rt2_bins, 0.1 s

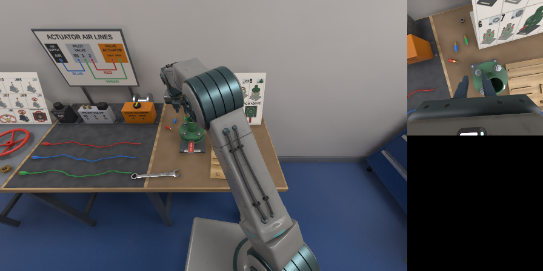R 607 357 212, 27 0 -96, -1 -100 0, 31. Base. Camera 1 161 741, 65 10 -75, 14 -99 0

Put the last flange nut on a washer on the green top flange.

0 125 127 131 128 124 104 177 128 128 128
